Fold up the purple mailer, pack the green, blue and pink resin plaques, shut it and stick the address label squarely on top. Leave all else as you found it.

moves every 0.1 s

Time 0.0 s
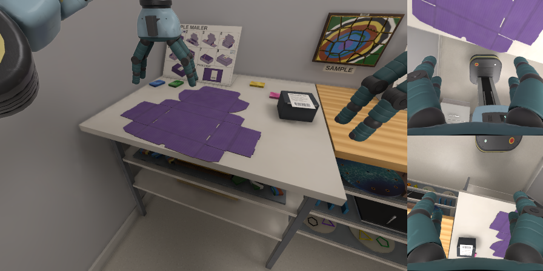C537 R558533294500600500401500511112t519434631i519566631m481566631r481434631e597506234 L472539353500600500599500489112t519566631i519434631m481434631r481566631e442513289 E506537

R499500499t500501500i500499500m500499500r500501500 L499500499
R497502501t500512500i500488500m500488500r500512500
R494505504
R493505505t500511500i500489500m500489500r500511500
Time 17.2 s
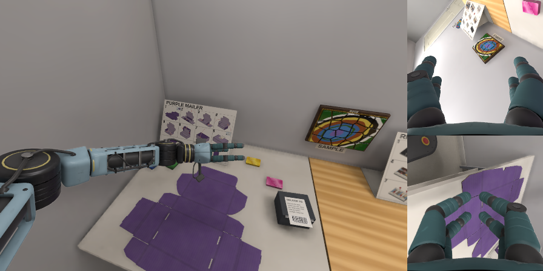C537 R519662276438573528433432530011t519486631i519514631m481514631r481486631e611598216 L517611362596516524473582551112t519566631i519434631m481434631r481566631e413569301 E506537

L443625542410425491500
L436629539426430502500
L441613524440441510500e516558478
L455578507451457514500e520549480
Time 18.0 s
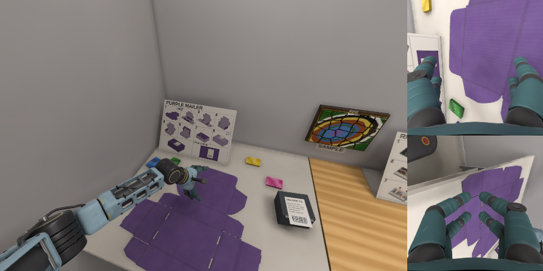C537 R519662277438573528433432529011t519486631i519514631m481514631r481486631e611598217 L489658368543582537477550417112t519566631i519434631m481434631r481566631e418602288 E506537

L479496455465504499500e513522484
L478493452467508496500e511520484
L477491452470510493500e510517485
L477490454473511491500e508515486
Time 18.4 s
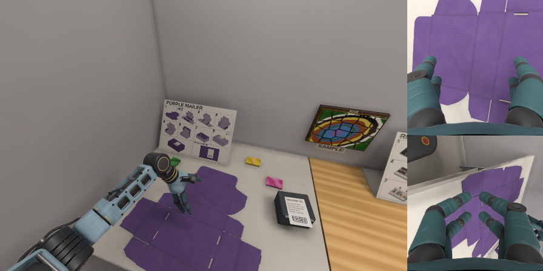C537 R519662277437573528433432530011t519486631i519514631m481514631r481486631e611598217 L482656352549587502471519406112t519566631i519434631m481434631r481566631e421609282 E506537

L479489458477510490500e507513487
L481489464481509490500e506511489
L484490470485508491500e505508491
L487493477489507493500e504505494
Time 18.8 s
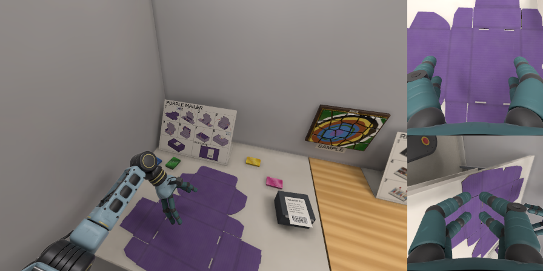C537 R519662277438573528433432530011t519486631i519514631m481514631r481486631e611598217 L476653340557580480463503407112t519566631i519434631m481434631r481566631e422613278 E506537

L491495484493505495500e504503497
L495497491
hold
hold
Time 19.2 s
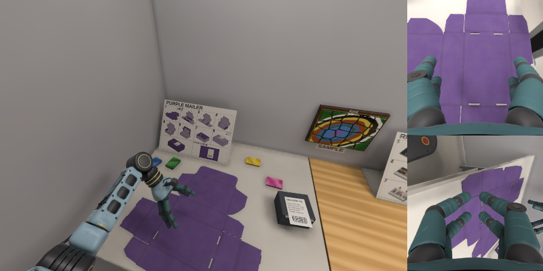C537 R519662277438573528433432530011t519486631i519514631m481514631r481486631e611598217 L474652337559577474460500408112t519566631i519434631m481434631r481566631e423614277 E506537

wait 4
L499499498
hold
hold
hold
